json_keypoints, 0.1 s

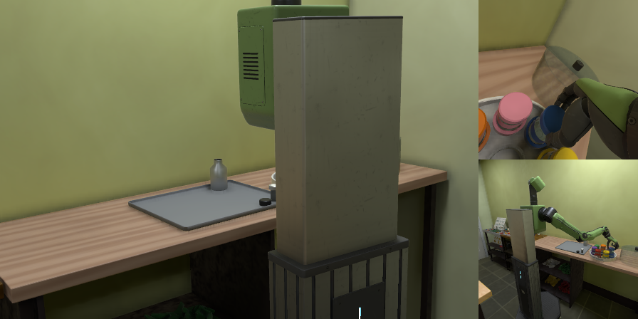R 571 -571 116, 0 0 -100, 34 -94 0, 53, tips 15 13 124, 24 80 125, 6 81 125, -10 43 56. Base. Camera -904 696 496, 84 -50 -21, -52 -85 -3
{"arm": {"points": [571.3, -570.5, 236.4, 559.2, -536.6, 116.3, 583.6, -605.0, 116.5], "thumb": [14.9, 12.8, 124.4], "index": [24.0, 80.3, 125.5], "middle": [6.1, 80.6, 125.4], "ring": [-10.4, 42.8, 55.7]}, "base": [0.0, 0.0, 0.000]}

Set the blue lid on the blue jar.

{"arm": {"points": [570.4, -570.4, 229.1, 560.8, -543.5, 109.0, 580.2, -597.9, 109.2], "thumb": [16.0, 34.8, 120.3], "index": [23.0, 68.1, 123.6], "middle": [6.2, 69.0, 123.1], "ring": [-10.6, 42.0, 56.5]}}
